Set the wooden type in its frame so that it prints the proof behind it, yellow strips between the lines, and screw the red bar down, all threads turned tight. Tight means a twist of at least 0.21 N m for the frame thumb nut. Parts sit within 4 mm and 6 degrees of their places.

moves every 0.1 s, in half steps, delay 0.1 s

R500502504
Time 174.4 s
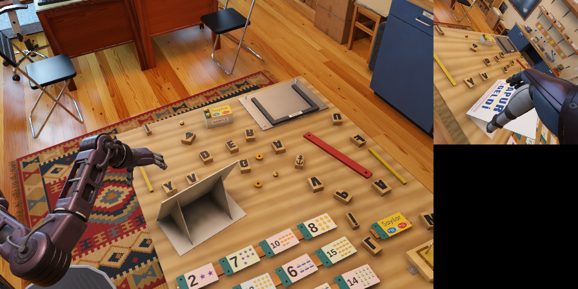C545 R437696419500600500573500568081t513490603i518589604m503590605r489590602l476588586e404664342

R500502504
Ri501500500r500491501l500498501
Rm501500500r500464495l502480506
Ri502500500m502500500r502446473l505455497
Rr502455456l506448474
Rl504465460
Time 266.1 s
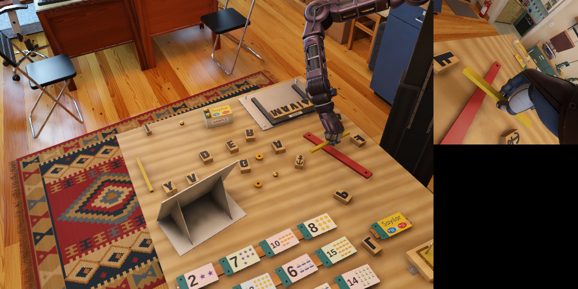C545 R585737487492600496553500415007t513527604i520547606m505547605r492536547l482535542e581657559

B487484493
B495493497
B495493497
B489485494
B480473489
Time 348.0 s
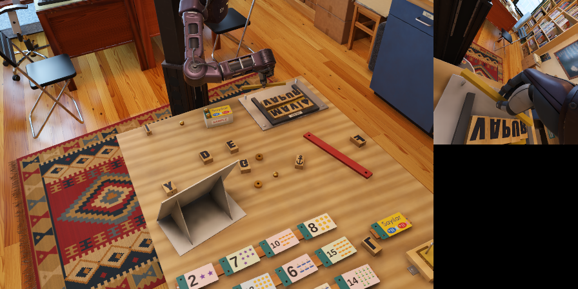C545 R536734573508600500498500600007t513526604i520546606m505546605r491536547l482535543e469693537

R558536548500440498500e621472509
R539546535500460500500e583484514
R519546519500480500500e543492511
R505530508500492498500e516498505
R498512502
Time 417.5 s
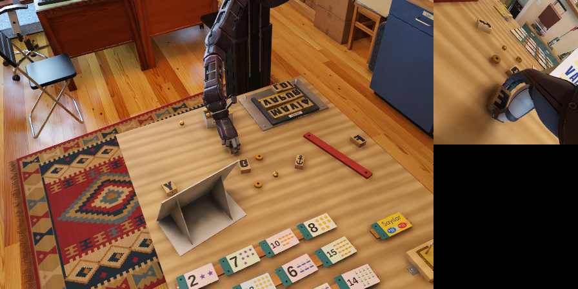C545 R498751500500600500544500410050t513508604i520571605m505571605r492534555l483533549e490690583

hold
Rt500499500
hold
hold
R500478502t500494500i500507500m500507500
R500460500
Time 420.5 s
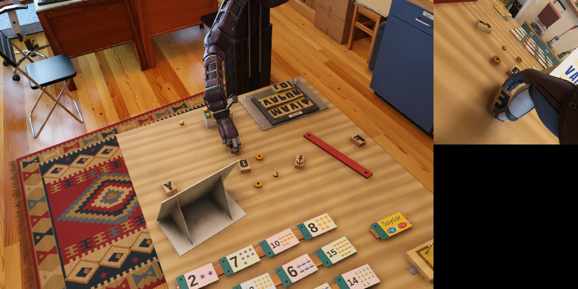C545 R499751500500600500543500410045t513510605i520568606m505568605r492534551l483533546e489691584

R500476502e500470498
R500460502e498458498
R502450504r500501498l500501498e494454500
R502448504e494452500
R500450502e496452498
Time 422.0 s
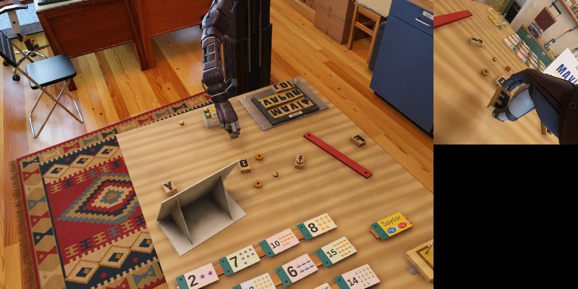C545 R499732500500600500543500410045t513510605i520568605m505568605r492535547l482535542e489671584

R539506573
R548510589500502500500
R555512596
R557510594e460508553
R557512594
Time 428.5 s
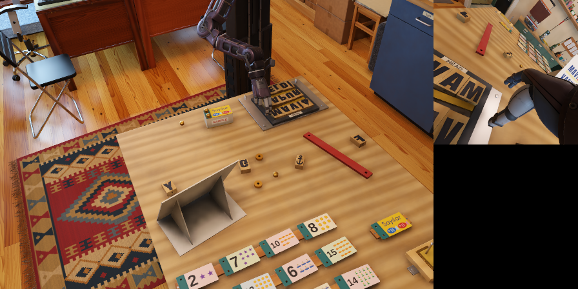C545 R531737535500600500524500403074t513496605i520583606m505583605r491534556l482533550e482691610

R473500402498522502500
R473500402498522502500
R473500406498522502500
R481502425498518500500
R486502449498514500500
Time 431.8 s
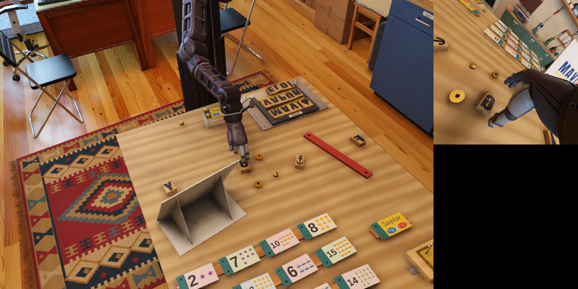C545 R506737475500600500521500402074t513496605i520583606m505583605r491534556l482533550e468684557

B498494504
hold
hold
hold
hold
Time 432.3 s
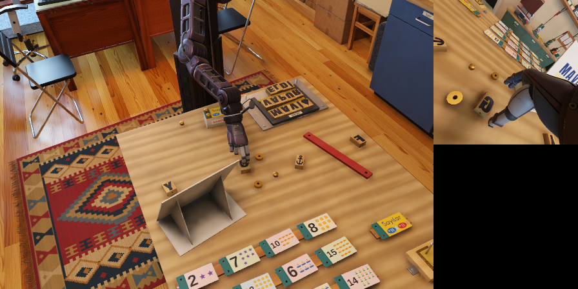C545 R507737474500600500522500403074t513496605i520583606m505583605r491534556l482533550e466684554

hold
R500500502
hold
hold
hold
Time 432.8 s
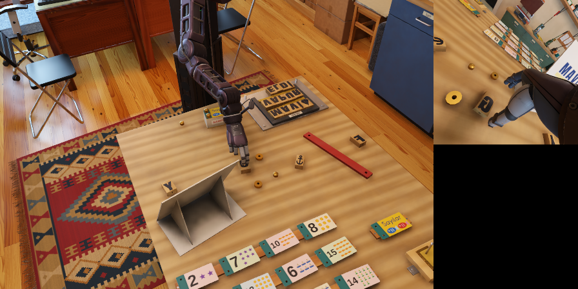C545 R507737474500600500522500403074t513496605i520583606m505583605r491534556l482533550e466684554

R502520502500502500500t500504500i500496500m500495500
R506538504
R508548503500502500500t500504500i500496500m500495500
R508550501500504500500t500501500i499500500m500499500
R508544503t500506500i500497500m500497500r500500499l500500499
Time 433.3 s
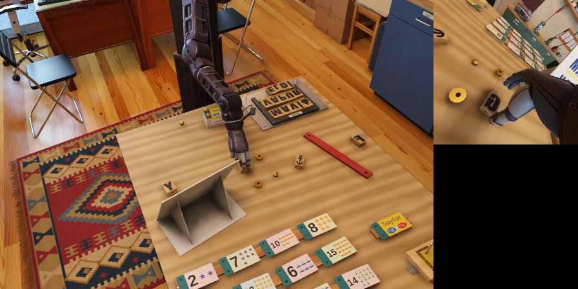C545 R507745474500600500521500402065t513500605i520579606m505578605r491534556l482533550e470685554

R508534503t500501500i500499500m500499500l501500500
R504518502t500507500i500496500m500496500l501500499
R502506502t500498500i500500499m500501500r500500501l500500501
hold
Ri500501500
Rt500504500i500494501m500495500
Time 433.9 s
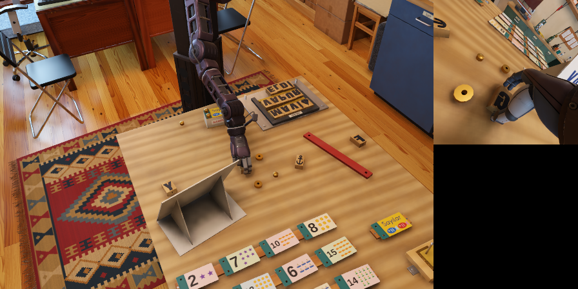C545 R509751474500600500520500402062t513502605i520577605m505577605r492533556l482533550e476684554

R498502502t500510500m500490500
Ri500495500m500493500
Rt500502500i500497500m500495500
R500500500t500497500i500497500m501500500
Ri500496500
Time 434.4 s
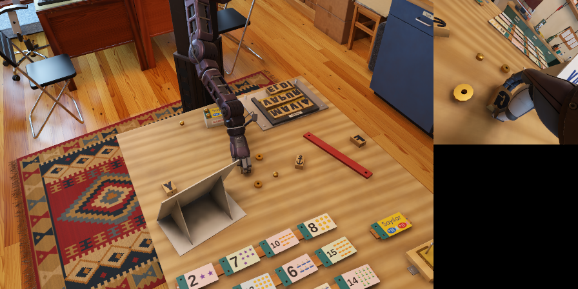C545 R509751474500600500520500402049t513509605i520570606m505570605r492534556l482533550e476684554

Rt500504499i500499499m500498499r500500499l501500499
Rt500512499i500497499m500495499r500500497l501500498
Rt501516498i500495499m499493498
R500496502i499493500m500493499l501500498
R500472502t501515498i499490499m500490498r500500498l500500498
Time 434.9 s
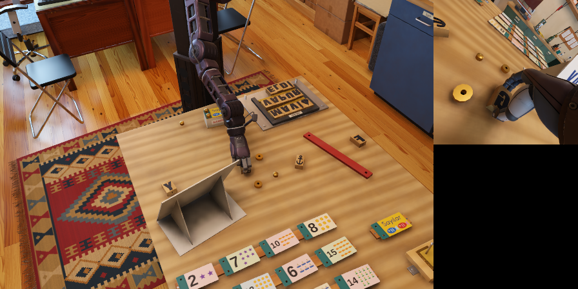C545 R509751474500600500520500402046t513510604i520569605m505569605r492533554l482533548e476684554

R500444502r500500498
R500436504r500500498l500500498
R500442502i500492499r500500498
R500466502
R500490502m499492499r500500498l500501498
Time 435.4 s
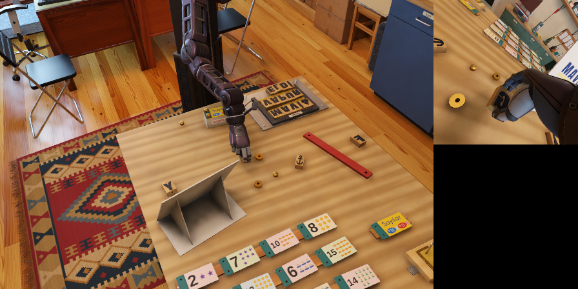C545 R509737474500600500520500402045t513510604i520567605m506567605r492533551l482533546e469685554

hold
hold
Rr500501498l500501498
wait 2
R502502504
Rr500501500
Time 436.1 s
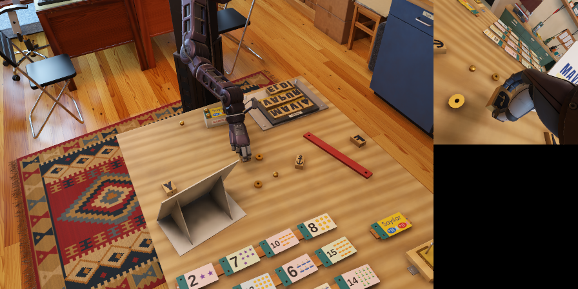C545 R509737474500600500520500402045t513510604i520567605m505567605r492534548l482535543e468684554

hold
hold
B500502499
Rt500516498r499501499 B502508495
B504516490
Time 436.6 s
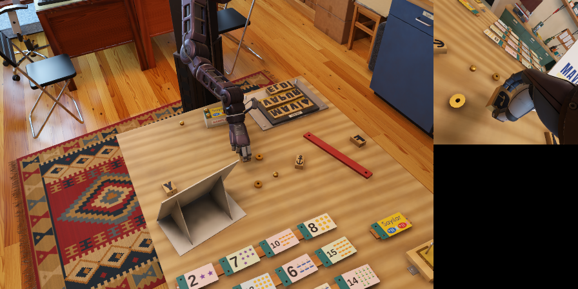C545 R509737475500600500520500402045t513510604i520567605m505567605r492535548l482535543e468685555

B505524485
B507532481
B509539476
R500500502500500502500 B511546472
B512551468
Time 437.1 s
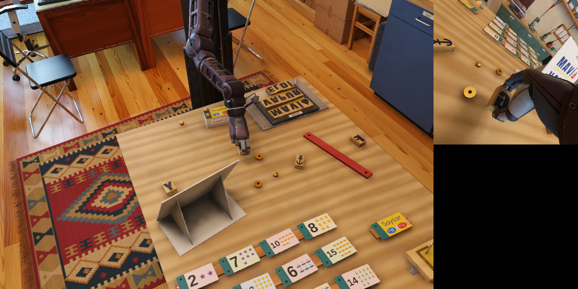C545 R509737484500600500512500401045t512510604i520567605m505568605r491536547l482535543e473685565

B514556465
B515561462
B516564461
B516566459
B517567458
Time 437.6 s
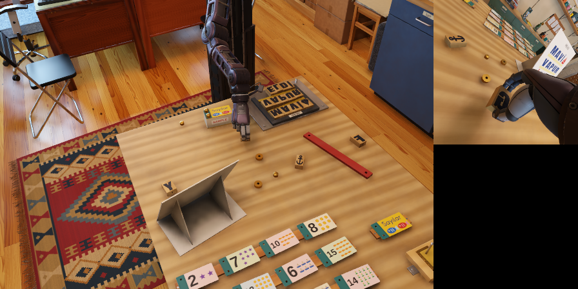C545 R511737503500600500498500400045t512510604i520567605m505568605r491536547l482535543e487684587

B517567458
B517567459
B516565460
B515561462
Rt501516498i499492500m500491498 B514558464
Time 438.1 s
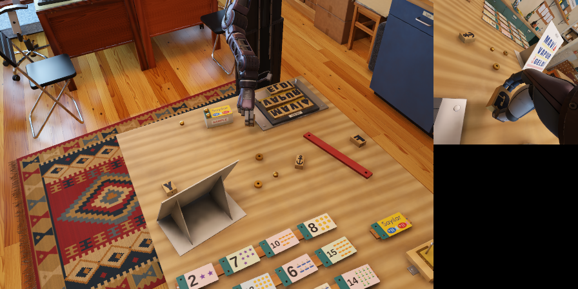C545 R518737522500600500483500402045t512510604i520567605m505568605r491536547l482535543e507684609

B513554466
B511547470
B510542474
B508535478
B506527483
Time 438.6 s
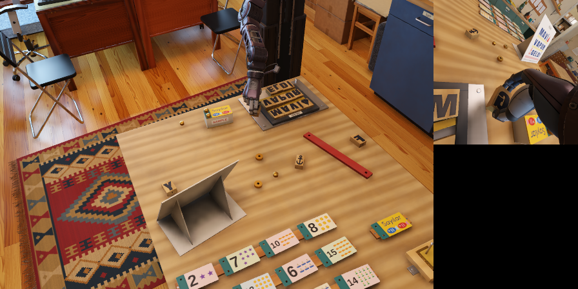C545 R524737536500600500471500404045t512510604i520567606m505567605r491536547l482535543e524684624

Rt501515498 B505520488
B503512493
hold
hold
R506502530500486500500 B500500500
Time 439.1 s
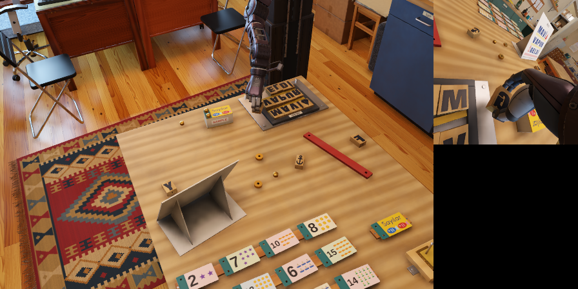C545 R526737540500600500468500405045t512509604i520567606m505567605r491536547l482535543e530684629

R516500561500468500500
R525500594500450500500t501515499i499493499m500492498
R532500614500438498500
R533506622500434498500
R532512618500436498500t501516498
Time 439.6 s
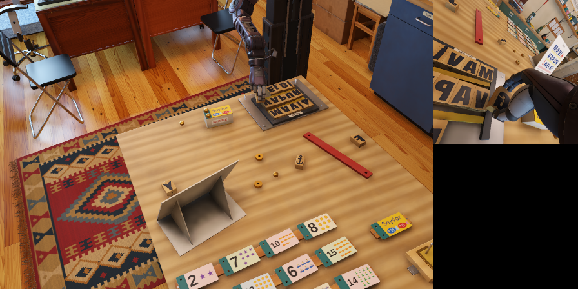C545 R531737561500600500507500400045t512509605i519567605m505567605r491536547l482535543e516686646

R526522590502450498500
R518526559502468498500t502517498
R510518525500484500500
R505508508500494500500
Rt500516498
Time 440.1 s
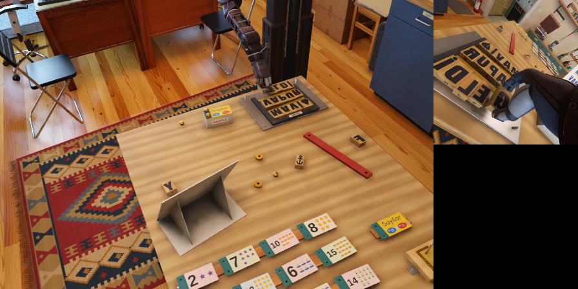C545 R535742578500600500539500408045t513509605i519567605m505567605r491536547l482535543e504681659

hold
hold
hold
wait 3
R502518498504500498500
R502532494506498496500
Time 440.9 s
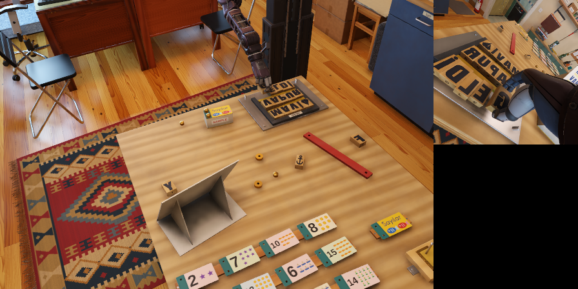C545 R535742578500600500539500408045t513509605i519567605m505567605r491536547l482535543e504680659

R502534496
R506530500
R508520501
R508510501
R508506501
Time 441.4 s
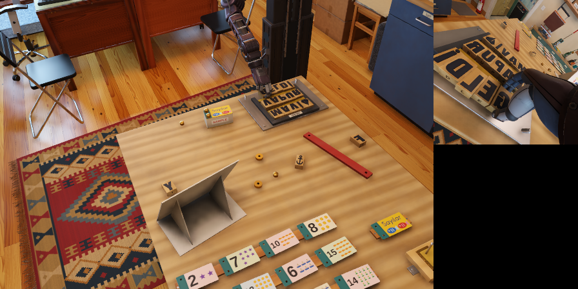C545 R536749577503600502540501408045t513509605i519567605m505567605r491536547l482535543e507683657

R504506502502500500500
hold
hold
R502504500t500513498i500495499m500494499
R502502500t500504500i500498500m500498500
R502500500t500499500i500501500m500501500
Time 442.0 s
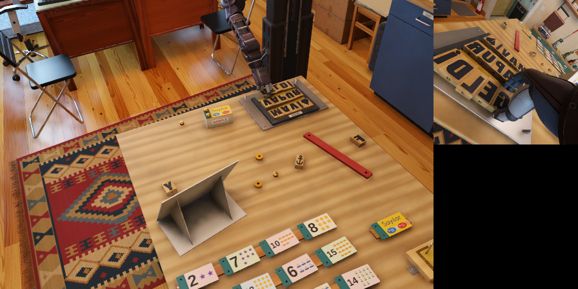C545 R537749577503600503540501408045t513509605i519567605m505567605r491536547l482535543e507683657

R502492502t500497500i500503500m500504500
R502470500t500496500i500505500m500505500
R504452494500500498500t500486499i500516499m500515500r500500503l500499503
R502452470505494488500t500489500i500513500r500499503
R500462446510490477500t500493500m500509500r500498506l501498505
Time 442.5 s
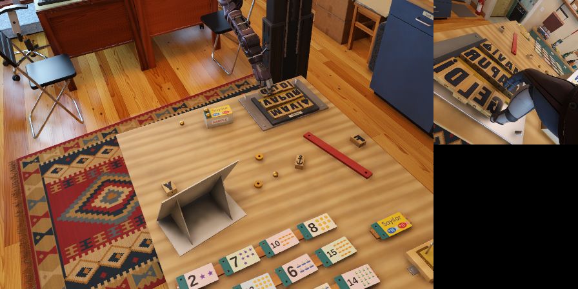C545 R537742576505600503541501409065t513499605i519577605m505577605r491535548l482534544e505681657

R500476442510490475500m500503500r500500504l500499502
R501490456507492481500i501500500r500500503
R503498480503496490500r500500502l500500501
R504500496r500500502
hold
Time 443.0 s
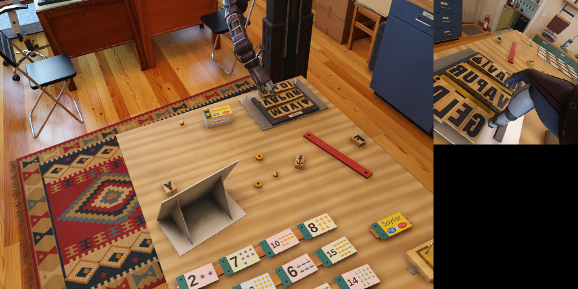C545 R537737565520597511547500412074t513496605i520582605m505583605r491534553l481533547e509679644

Rr500500501l501500501
Rl501500501
Rr500499501l501500501 B503502498
Rl500500502 B507504495
B512507492
